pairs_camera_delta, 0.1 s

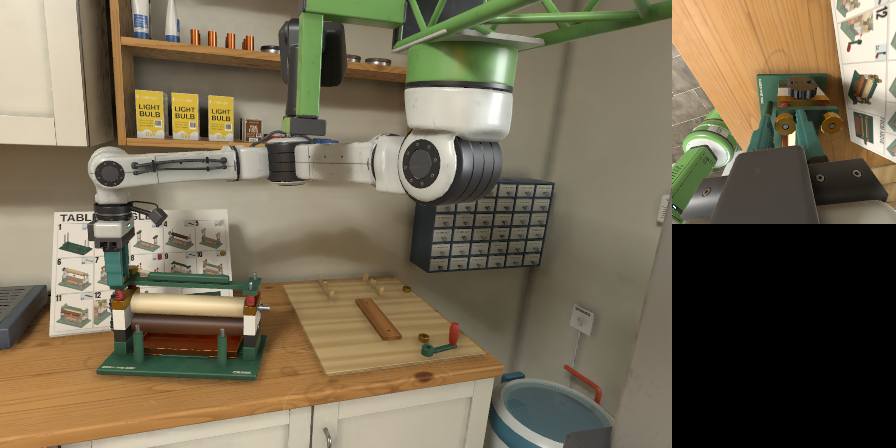R -447 107 865, -6 97 23, -19 -24 95, 31. Base. Camera 1423, 6 -97 -23

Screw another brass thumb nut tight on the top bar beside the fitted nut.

position x=+0 y=-3 z=+0 rotation rx=+1.8 ry=-27.4 rz=-6.6 | base forward=+0 left=+0 turn_left=+0.0
